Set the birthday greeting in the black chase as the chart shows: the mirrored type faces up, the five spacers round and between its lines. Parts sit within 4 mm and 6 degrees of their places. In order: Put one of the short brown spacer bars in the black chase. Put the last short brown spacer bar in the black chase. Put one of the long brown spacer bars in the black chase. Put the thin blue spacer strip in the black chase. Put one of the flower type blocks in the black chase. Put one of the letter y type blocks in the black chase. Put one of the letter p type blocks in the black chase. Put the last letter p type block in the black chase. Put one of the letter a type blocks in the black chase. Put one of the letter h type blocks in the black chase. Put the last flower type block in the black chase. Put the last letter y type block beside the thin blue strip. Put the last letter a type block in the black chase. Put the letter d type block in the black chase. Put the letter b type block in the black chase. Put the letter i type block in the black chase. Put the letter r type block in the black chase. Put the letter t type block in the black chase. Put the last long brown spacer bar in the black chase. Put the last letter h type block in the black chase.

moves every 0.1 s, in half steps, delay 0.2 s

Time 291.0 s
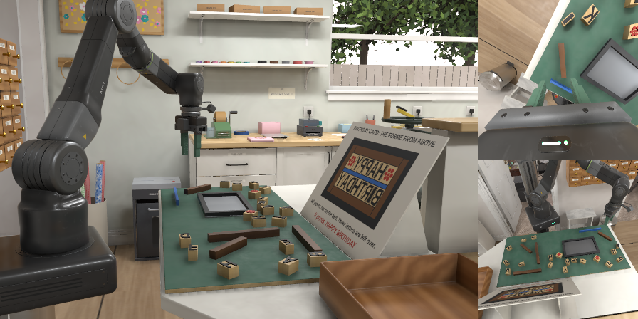C508 R462554618499600500574501433050e418449549

R504508498
hold
R498498499
hold
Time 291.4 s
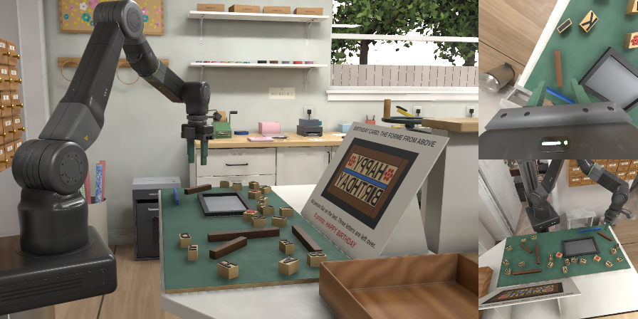C508 R466559619499600500575501434050e421453553

hold
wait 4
R499512497501500498480
R501526498
R501538498
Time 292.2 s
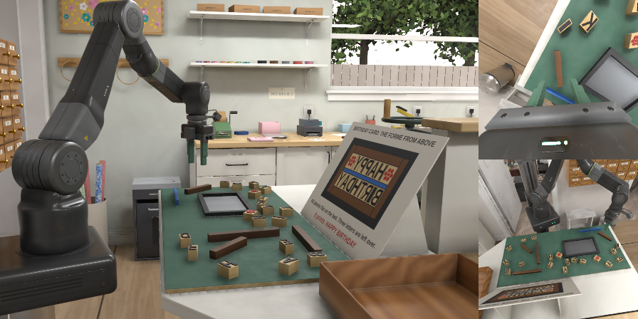C508 R466559619499600500575500434050e421453553

R502544497500498500500
R504548498
R501548498
R499540497
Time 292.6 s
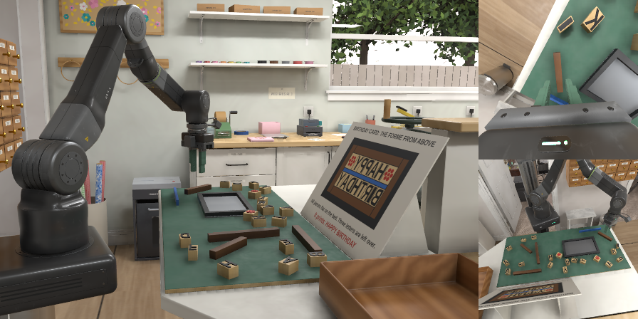C508 R466569619500600500576500435030e423457558

R499528497
R499520497
R499516497
R499512497
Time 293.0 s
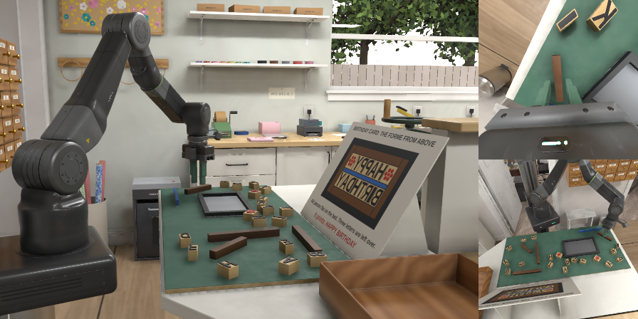C508 R466576619500600500576500435030e424459561

R499506497500500500481
R498502499
hold
hold
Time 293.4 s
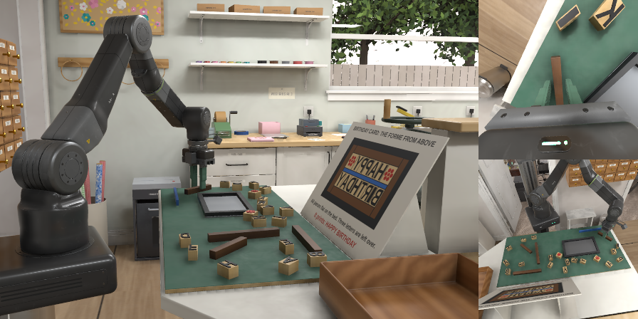C508 R466580619500600500576500435030e425461562

hold
R499498497500500500493
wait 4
R499496495
hold
hold
